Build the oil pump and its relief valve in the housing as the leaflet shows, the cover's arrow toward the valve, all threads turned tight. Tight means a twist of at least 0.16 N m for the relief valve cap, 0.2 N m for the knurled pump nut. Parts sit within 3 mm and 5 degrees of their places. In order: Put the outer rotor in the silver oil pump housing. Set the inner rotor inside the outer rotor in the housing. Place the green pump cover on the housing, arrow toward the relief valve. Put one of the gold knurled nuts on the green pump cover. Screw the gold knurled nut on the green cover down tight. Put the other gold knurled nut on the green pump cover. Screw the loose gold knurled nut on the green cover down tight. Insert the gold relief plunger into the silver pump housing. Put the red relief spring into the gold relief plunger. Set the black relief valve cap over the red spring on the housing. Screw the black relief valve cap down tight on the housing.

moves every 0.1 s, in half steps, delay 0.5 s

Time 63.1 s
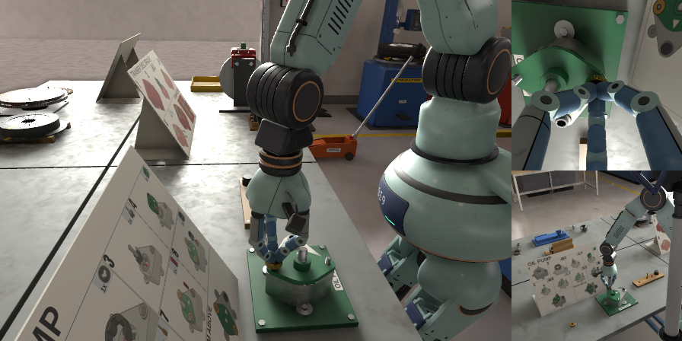C527 R506589360500600500410500544000t500493646i506502646m494503646e545456392

R502514499502610499500
R502514499502566499500
R501514502500524500500m512493493
hold
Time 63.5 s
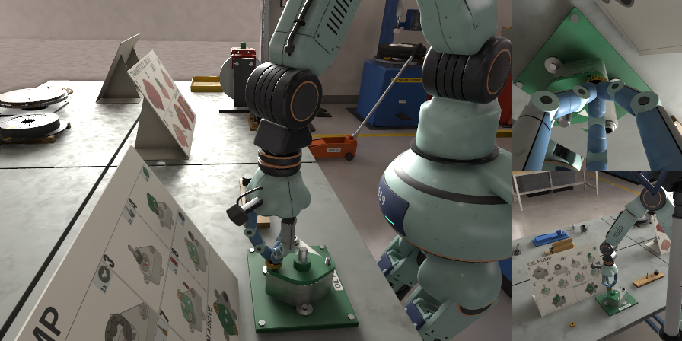C527 R506589360501600500474500597000t500493646i506502646m494503646e545457392

hold
R502506499
R502500499502494499500
R500500500502454499500
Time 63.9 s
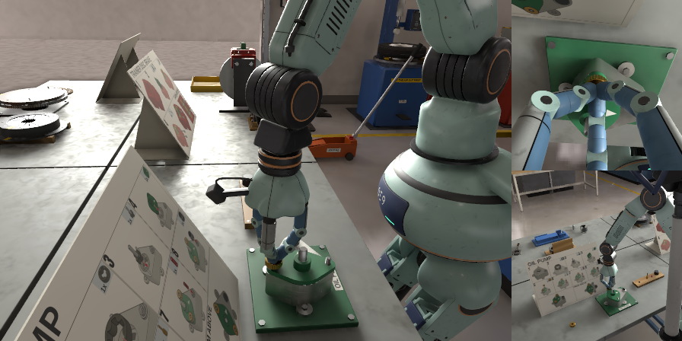C527 R506589360501600500535500594000t500493646i506502646m494503646e545457392

R500500500500412500500
R500500500500392500500
R500500500499388498500
R500502500499386498500
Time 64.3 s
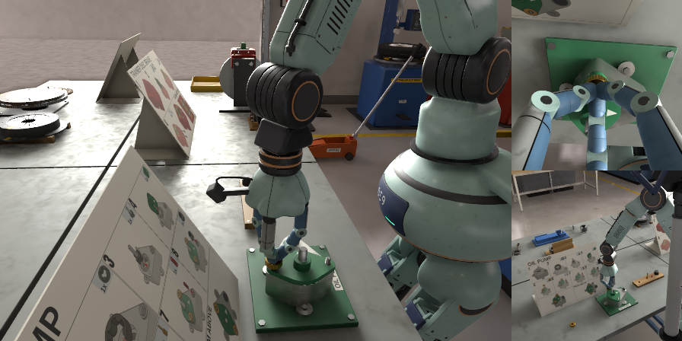C527 R506589360500600500535500594000t500493647i506503647m494503647e545456392

R501502502500386500500
R501500502500388500500
R500500500500386500500t500504498i494497497m506497497
R500500500500386500500m505497497
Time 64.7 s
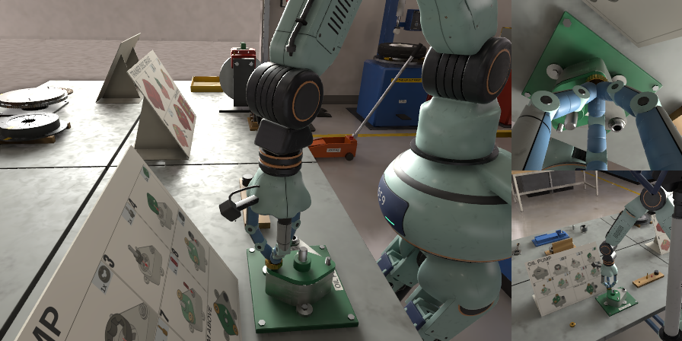C527 R506589360501600500461500592000t500493647i506503647m494503647e545456392

R500502500500386500500t500504498i494497497m505497497
R500502500499388498500t500504498i494497497
R500502500499386498500
R500502500500390500500i495497497
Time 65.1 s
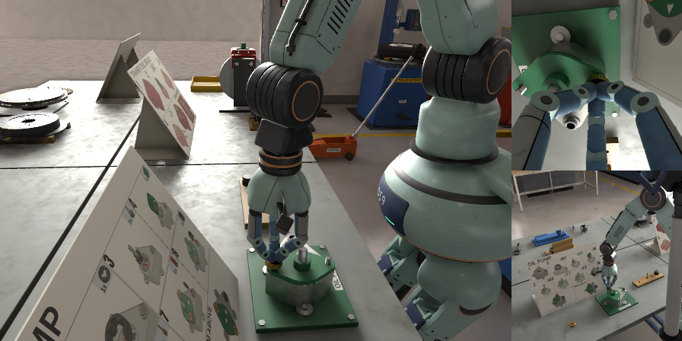C527 R506589360500600500405500530000t500492647i506503647m494503647e545456392

R502502499500388500500
R502502499500388500500m505497497
R500502500500388500500t500504498
R500502500500390500500
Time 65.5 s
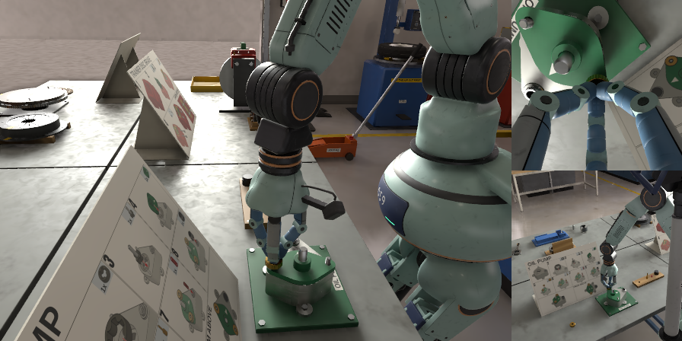C527 R506589360501600500416500446000t500492647i506503647m494503647e545456393

R500500500500388500500
R500500500500388500500t500507497i491495495m509495495
R500502500500386500500t500510495i487493492m512493492
R500502500500386500500m512493492
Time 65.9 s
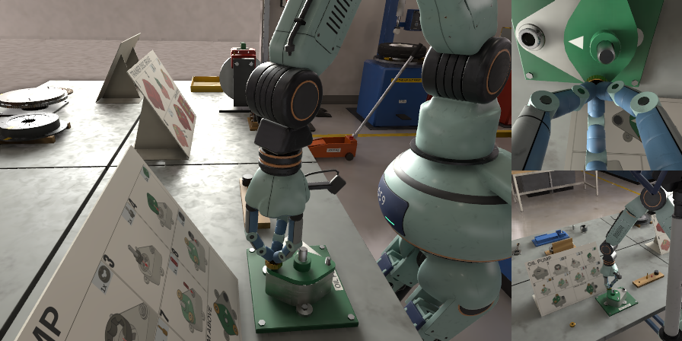C527 R506589360501600500475500403000t500492647i506503647m494503647e545456392

R500500500500386500500
R500500500500386500500m513493492
R500500500500388500500m513493493
R500500500500388500500i487493492
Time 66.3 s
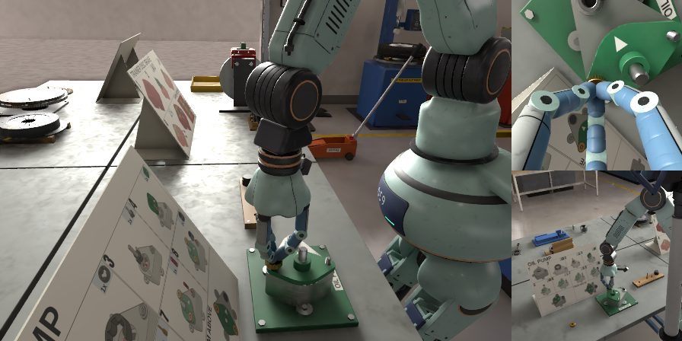C527 R506589360501600500557499418000t500492647i506503647m494503647e545456392

R500502500498394501500
R500506500498436501500
R500512500500484500500
R500514500500542500500
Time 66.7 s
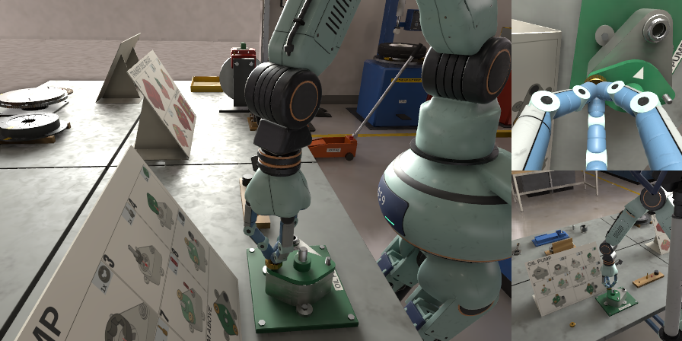C527 R506589360501600500600499500000t500493647i506503647m494503647e545456392

R500514500500588500500
R500514500502608499500
R501514502502612499500
R501514502500612500500
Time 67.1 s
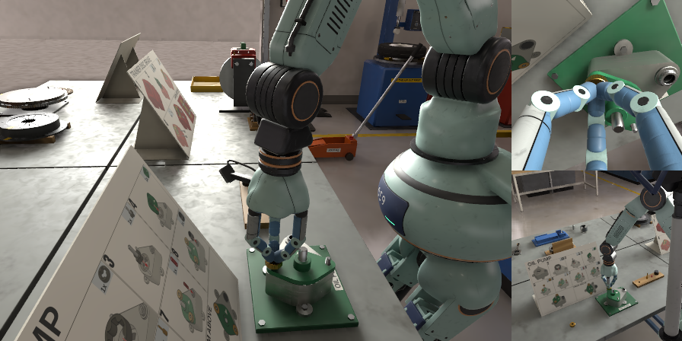C527 R506589360500600500588500547000t500493647i506503647m494503647e545456392

R501514502500610500500
R501514502502612499500
R501516502502614499500
R501516502500612500500
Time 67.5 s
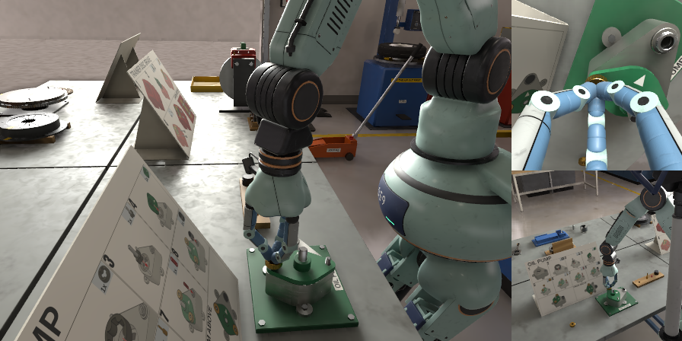C527 R506589359500600500599500487000t500493647i506503647m495503647e545457392

R501516502500612500500
R501516502500610497500
R501516502500610497500
R501516502502614499500
